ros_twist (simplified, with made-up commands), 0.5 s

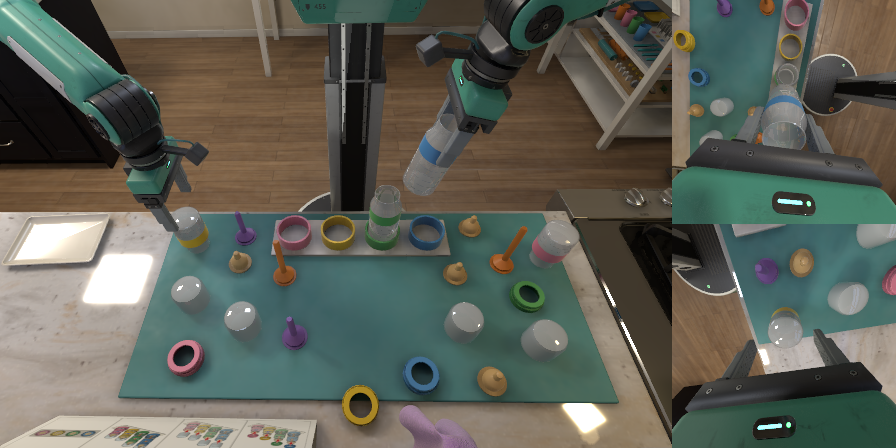R 464 -343 136, 0 1 -100, 100 0 0, 84. L 454 122 273, 0 -25 -97, -100 0 1, 58. Base. Camera 905 -28 668, -60 -3 -80, -1 100 -2

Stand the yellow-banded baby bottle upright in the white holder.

right_twist: {linear: {x: 0.001, y: -0.004, z: -0.003}, angular: {x: 0.00, y: 0.00, z: 0.00}}
right_gripper: {position: 0.084}
left_twist: {linear: {x: -0.006, y: 0.032, z: -0.154}, angular: {x: 0.49, y: 0.00, z: 0.01}}
left_gripper: {position: 0.050}
cmd_vel: {linear: {x: 0.000, y: 0.000}, angular: {z: 0.000}}
